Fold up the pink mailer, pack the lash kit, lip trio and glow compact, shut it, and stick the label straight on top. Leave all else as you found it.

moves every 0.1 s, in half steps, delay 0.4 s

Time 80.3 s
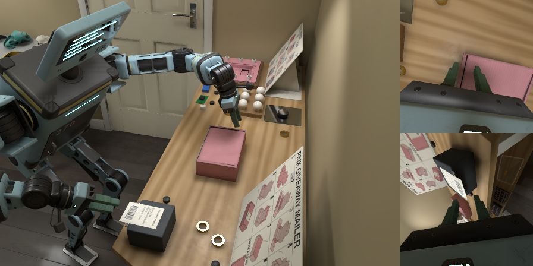C537 R434690411582553522444582515036e313653385 L535686514533594491474500403036e479650584

R515498496
R530498492
R541502490e543486491
R541506490e542484492
R526502494
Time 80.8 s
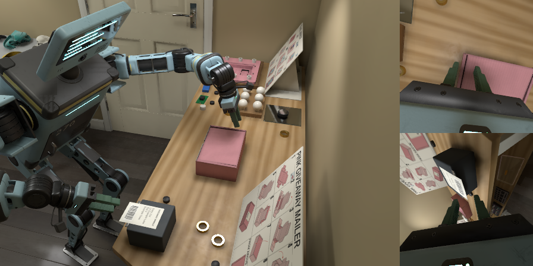C537 R435690411582553522444581515036e314653385 L535686514533594491474500403036e479650584

hold
hold
R498500499500500500497
hold
hold
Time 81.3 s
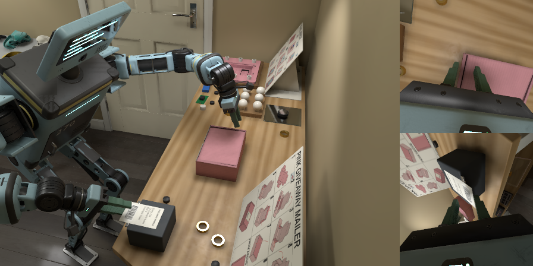C537 R444691409582553522444581515036e323651383 L535686514533594491474500403036e479650584

R500498500500500500478
hold
R500498500
hold
R500498500500500500490
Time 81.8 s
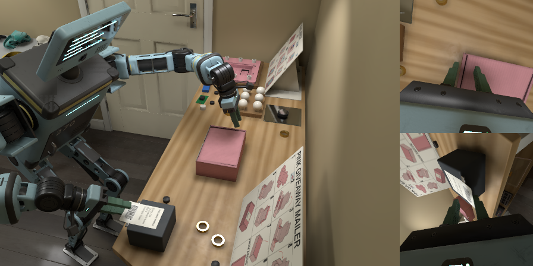C537 R444691409582553522444581515026e323651383 L535686514533594491474500403036e479650584

hold
R500494500
R494466501
R489436502
R488420504
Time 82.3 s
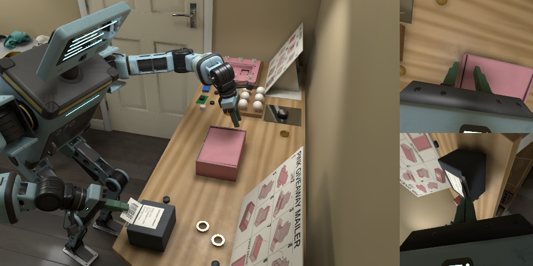C537 R444690409582553522444581515000e323651383 L535686514533594491474500403036e479650584

R491422503
R496452502
hold
hold
hold
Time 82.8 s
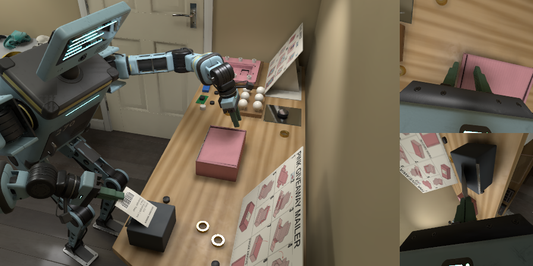C537 R442676409582553522444582515000e321649383 L535685514533594491474500403036e479650584

hold
hold
hold
R499502497
hold
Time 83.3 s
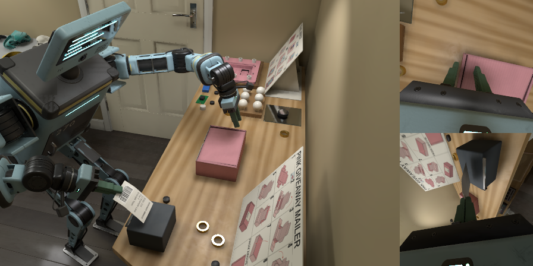C537 R441672409582553522444581515000e320648383 L535686514533594491474500403036e479650584

R500500500
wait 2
R529498535
R560498571e577466495
R574498586e598458500
R571496583
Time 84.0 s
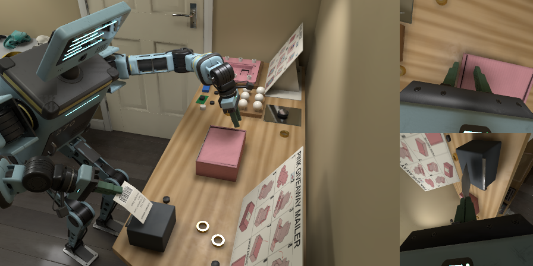C537 R441673409582553522444581515000e320648383 L535686514533594491474500403036e479650584

R571496583
R571496583
R571498583e605484527
R571496583e603482535
R571496583e598488538
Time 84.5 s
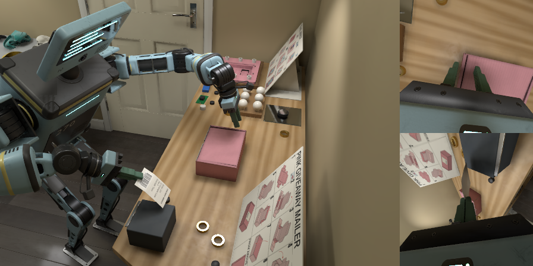C537 R456672425582553522443581514000e339641383 L535686514533594491474500403036e479650584

R570496582e596492547
R570496582e591496551
R571498583e590496560
R571496583
R570500582
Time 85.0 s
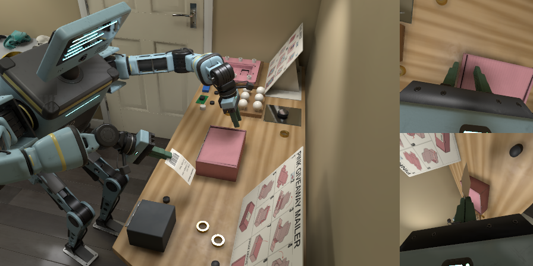C537 R476672448582553522443581514000e368636391 L535686514533594491474500403036e479650584

R570496582
R569500579e566498580
R564510576
R556520563
R533518537
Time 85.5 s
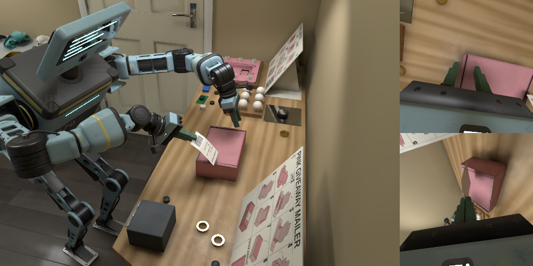C537 R495671471582553522444581514000e392636408 L535686514533594491474500403036e479650584

R512506511
hold
hold
hold
hold
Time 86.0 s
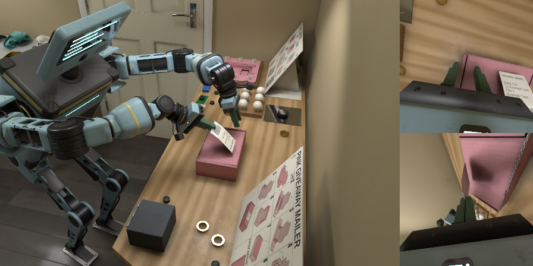C537 R510674489582553522443581514000e407638426 L535686514533594491474500403036e479650584

R500516500
R502532501
R499538502
R493534503 L498500492
R489534502 L492500455
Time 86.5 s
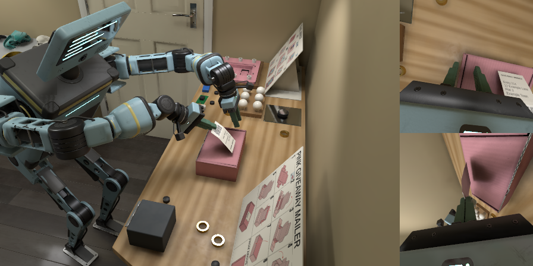C537 R511674489582553522444582514000e407638426 L535686514533594491474500403036e479650584

R487534501 L484500414499498497500
R487536501 L482500393
R491536503e501516498 L482504393
R493536503 L484524411
R496532502 L488542433
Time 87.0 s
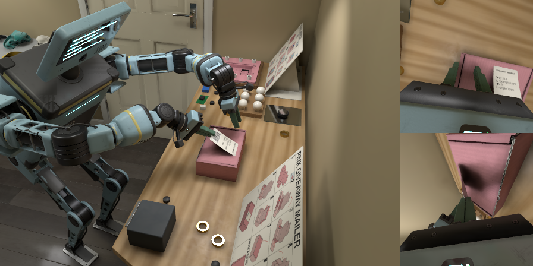C537 R509683489582553522444582514000e408644425 L535686510533594491474500403036e479650581

R497522501 L495542462
L497526486
R504498501 L501520498
R507490500501500503513 L504518501
R507490500 L504516501
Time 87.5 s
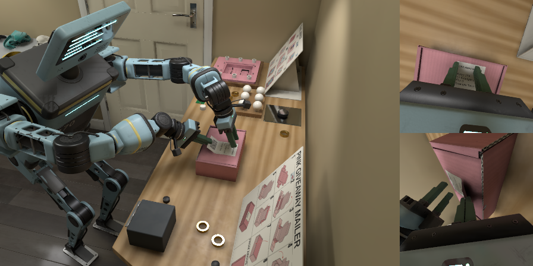C537 R507692490582553522444582514000e408650424 L530690485533594492475500403036e477651558

hold
hold
R500488500
R479476502
R453462501
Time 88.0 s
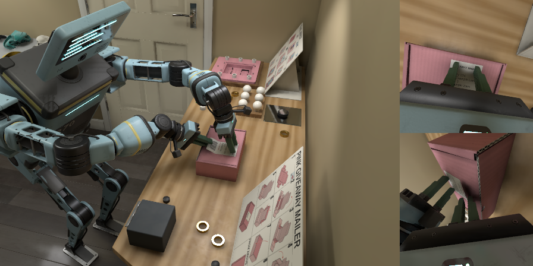C537 R507693490583552523445582514013e408651424 L529693483530595490474498403036e477652556

R447454485499500502500
R456466462498500503508e466464457 L504506501
R466470447e461468454 L504494501
R468470444499500502508e457468453 L499480502
R467470443 L466480510
